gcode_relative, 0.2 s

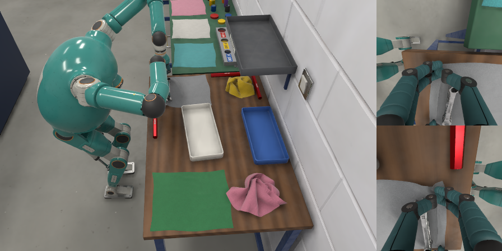R 377 -97 18, 0 0 -100, -100 -1 0, 0, tips 0 0 141, 12 -1 144, -12 1 144. L 384 109 18, 0 0 -100, 100 -1 0, 0, tips 0 -1 141, 12 -2 144, -12 -3 144. Base. Camera 460 -1210 1045, 3 68 -74, 100 -6 -1

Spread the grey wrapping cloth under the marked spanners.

T1 G91 G1 X0.6 Y0.0 Z5.2
T2 G91 G1 X0.5 Y0.1 Z5.4
